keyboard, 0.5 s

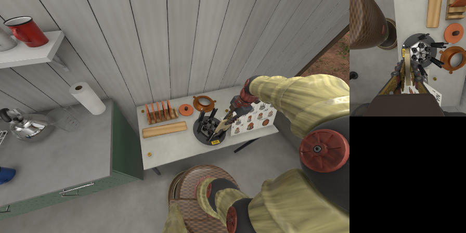R 323 606 360, -2 100 0, -26 -1 96, 14. Base. Camera 924, 0 84 54, 100 0 0

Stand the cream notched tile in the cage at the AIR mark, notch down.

> f71 x7
